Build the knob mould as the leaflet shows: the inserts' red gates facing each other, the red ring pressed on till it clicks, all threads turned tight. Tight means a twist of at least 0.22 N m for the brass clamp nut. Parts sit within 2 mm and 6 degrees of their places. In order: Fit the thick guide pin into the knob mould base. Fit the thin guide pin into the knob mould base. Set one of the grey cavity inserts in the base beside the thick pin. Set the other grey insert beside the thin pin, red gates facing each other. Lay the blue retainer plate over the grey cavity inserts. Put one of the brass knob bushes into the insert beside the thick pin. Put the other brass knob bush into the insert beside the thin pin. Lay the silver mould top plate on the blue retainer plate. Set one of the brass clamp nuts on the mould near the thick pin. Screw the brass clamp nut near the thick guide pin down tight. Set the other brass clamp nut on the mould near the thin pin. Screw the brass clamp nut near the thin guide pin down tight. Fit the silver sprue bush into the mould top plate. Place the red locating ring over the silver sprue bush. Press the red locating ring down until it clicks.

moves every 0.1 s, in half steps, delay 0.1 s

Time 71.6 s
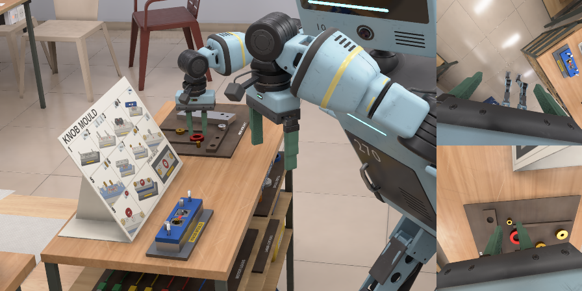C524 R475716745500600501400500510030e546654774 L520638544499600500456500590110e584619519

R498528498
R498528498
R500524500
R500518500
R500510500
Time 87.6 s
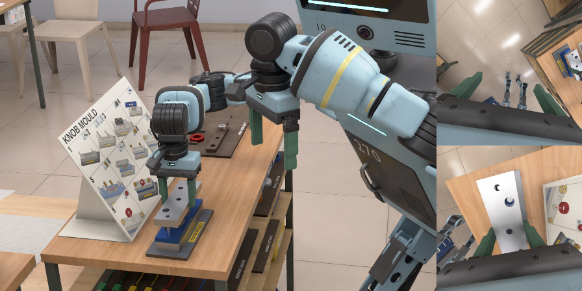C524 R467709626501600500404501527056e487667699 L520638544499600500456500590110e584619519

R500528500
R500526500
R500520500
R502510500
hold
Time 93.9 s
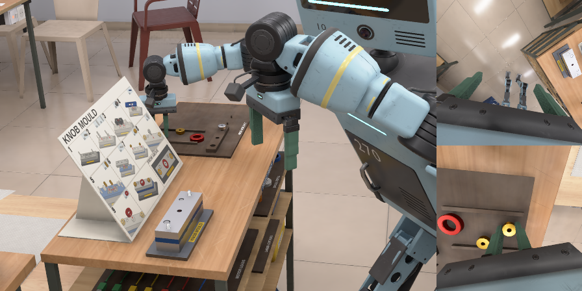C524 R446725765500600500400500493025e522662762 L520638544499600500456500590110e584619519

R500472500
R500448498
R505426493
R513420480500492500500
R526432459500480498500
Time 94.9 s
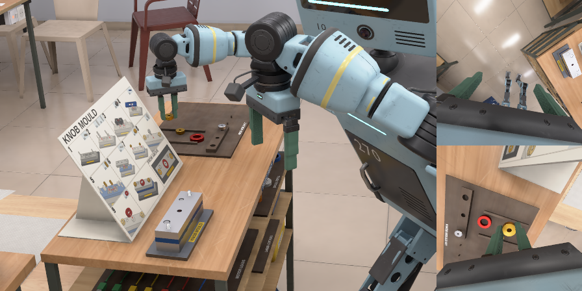C524 R458704745499600501408500460025e531655768 L520638544499600500456500590110e584619519

R548502384498456498500
R536502382498452498500
R523502384498444500500
R511500384498438500500
R502500381500440500500e427524449
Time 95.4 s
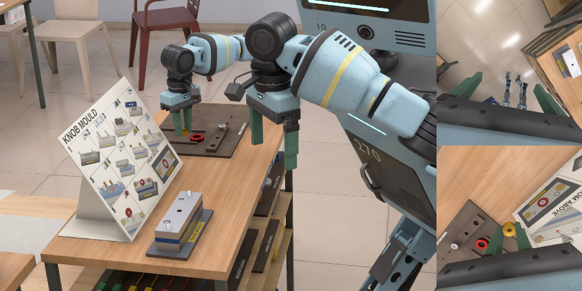C524 R467704715500600500436500423025e523659763 L520638544499600500456500590110e584619519

R496500376500444500500
R493498374500446500500
R494500376500448500500
R494500376498448500500
R494500378498448500500
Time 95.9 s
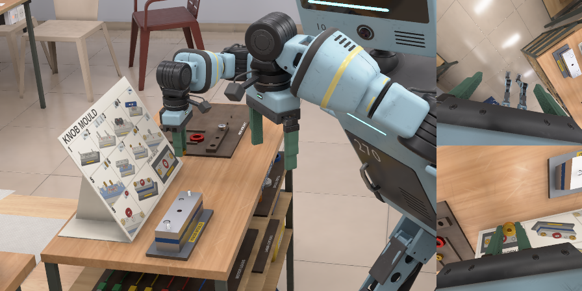C524 R466704682500600501483501401025e503666743 L520638544499600500456500590110e584619519

R494500376500448500500
R494500376500448502500e449506395
R496500376498448502500e457490397
R494500376498448502500e463480393
R494498376500448502500e472484391
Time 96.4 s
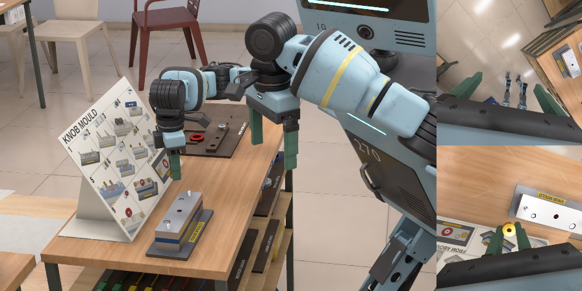C524 R464704648501600500532500405025e490666715 L520638544499600500456500590110e584619519

R494498376500448502500e481488386
R494500378498448500500e489490383
R495500386498452500500e497488386
R495500400498458502500
R495500424498468502500
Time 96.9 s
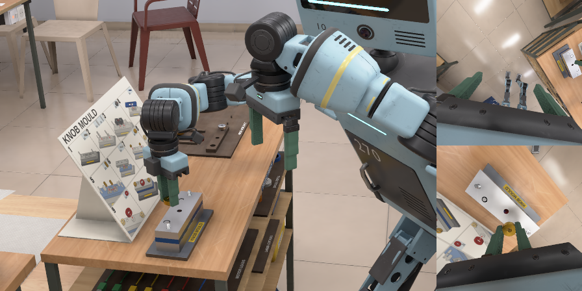C524 R462704616501600500572500430025e487663684 L520638544499600500456500590110e584619519

R497504455500480500500
R499508480500490500500
R499508494
R498508498
hold
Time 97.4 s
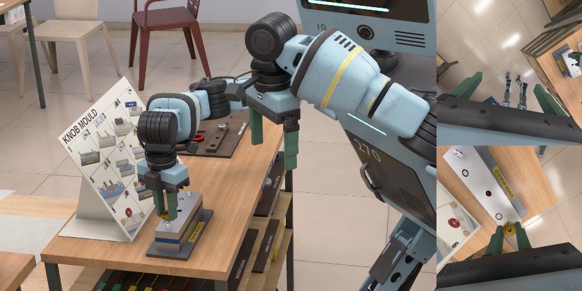C524 R462705607500600500580500441025e488663678 L520638544499600500456500590110e584619519

hold
hold
R504506503
R505514505
R504516503
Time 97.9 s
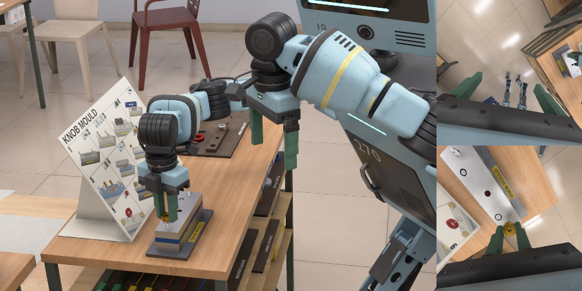C524 R462707607500600500580500440025e488664678 L520638544499600500456500590110e584619519

R500514500
R500514500
R502516500500500500500
R502510500
hold
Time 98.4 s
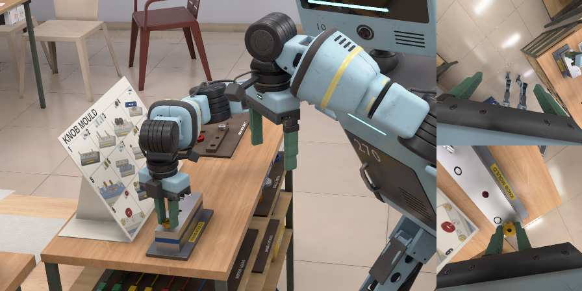C524 R462710607500600500580500440025e488666679 L520638544499600500456500590110e584619519

hold
R502504500500544500500
R502504502500590500500
R502504502500608500500e500506502
R502504502500608498500
R502504502500610498500
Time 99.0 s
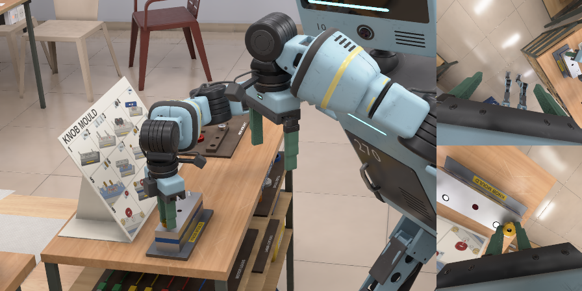C524 R462710607500600500531500405025e488667678 L520638544499600500456500590110e584619519

R502504502500610498500
R502504502500610498500e502506502
R502504502500610498500
R502504502500610498500
R502504502500610498500
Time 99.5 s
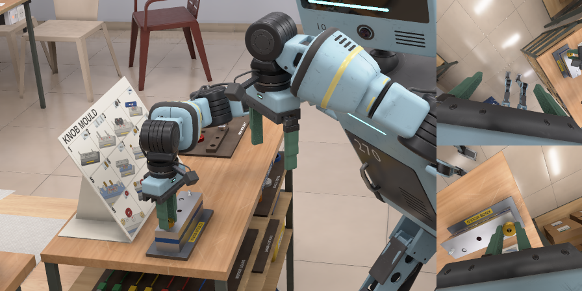C524 R462710607499600500436500423025e489669678 L520638544499600500456500590110e584619519

R502502502498610498500
R502502502498610498500
R502502502500610498500e502508500
R502502502500610498500
R502502502500610498500
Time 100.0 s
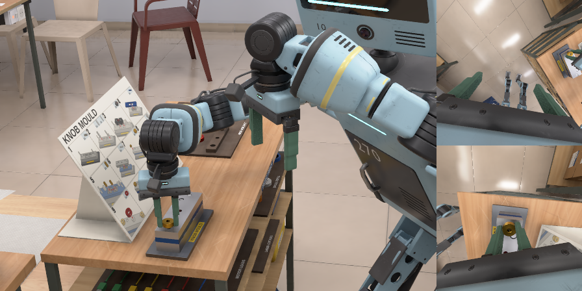C524 R462710607499600500401499513025e489671677 L520638544499600500456500590110e584619519

R502502502500610498500e500504500
R502502502500610498500e497492504
R502502502500610498500
R502502502498610498500
R502502502498610498500e502510500
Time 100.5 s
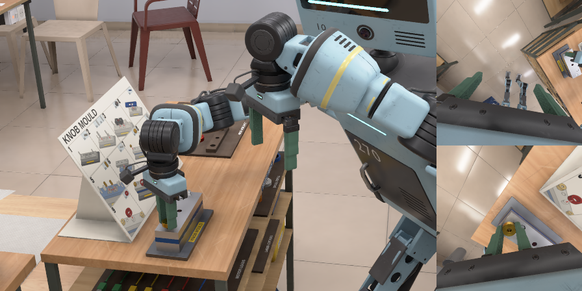C524 R462711607499600500458499591025e490672677 L520638544499600500456500590110e584619519

R502502502498610498500e497494506
R502500502498610498500
R502500502498610498500e500502502
R502500502498610498500
R502500500500610500500e500498502
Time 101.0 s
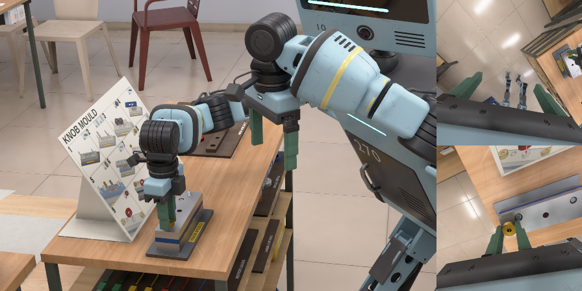C524 R462711607500600500554500584025e490672677 L520638544499600500456500590110e584619519

R502500500500610500500e497492504
R502500502498610498500
R502500502500602498511
R502500502500566500500
hold
